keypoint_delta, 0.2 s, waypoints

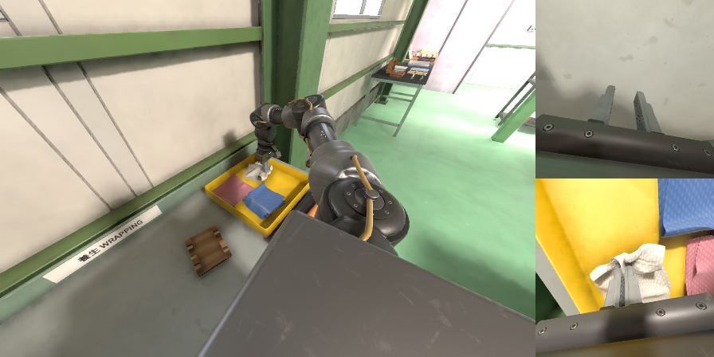R -11 573 708, -1 100 0, -61 -1 -80, 3. L -497 441 -229, -1 100 0, -87 0 -50, 31. Base. Head -58 42. Camera 623, 0 67 74, 100 0 0

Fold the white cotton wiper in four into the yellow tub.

R498479500499500497504501504 L500500500 B500500500
